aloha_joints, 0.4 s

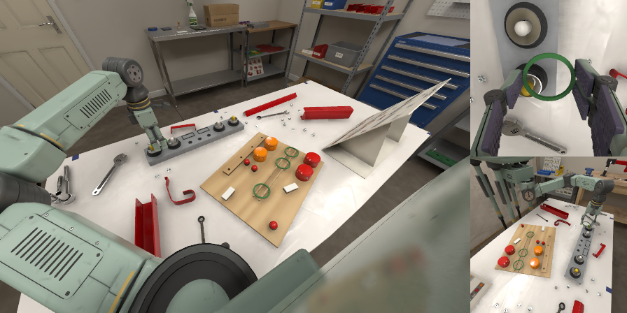R joints -47 103 81 90 76 99 42, 762 4 99, -1 -1 -100, -100 -5 1, 58. Torso joints 576. Base. Head -29 48. Camera 225 -38 504, 59 -32 -74, -48 -88 0
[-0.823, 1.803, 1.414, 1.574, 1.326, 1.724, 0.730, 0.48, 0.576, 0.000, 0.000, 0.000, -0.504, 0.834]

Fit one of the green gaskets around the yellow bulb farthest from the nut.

[-0.816, 1.767, 1.460, 1.468, 1.385, 1.699, 0.844, 0.47, 0.576, 0.000, 0.000, 0.000, -0.502, 0.833]
